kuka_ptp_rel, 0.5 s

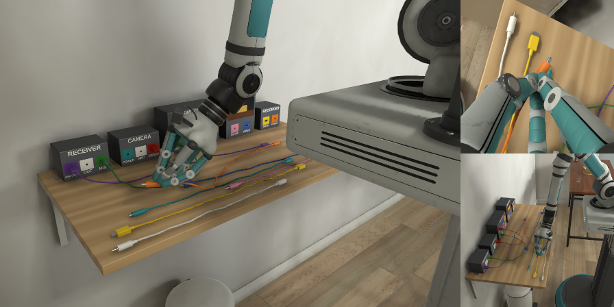R joints -22 33 137 -64 -37 121, 412 289 1027, 17 65 -74, 86 -46 -20, 1, tips 0 -6 147, 7 0 150, 3 8 151, -6 9 147, -10 -5 147. Torso joints 862. Base. Camera -161 588 1336, 71 -59 -38, -63 -77 1

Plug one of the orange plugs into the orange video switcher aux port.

PTP_REL {A1 13.54, A2 -0.94, A3 3.15, A4 -7.39, A5 -1.75, A6 -1.20}
GRIP(45.1)
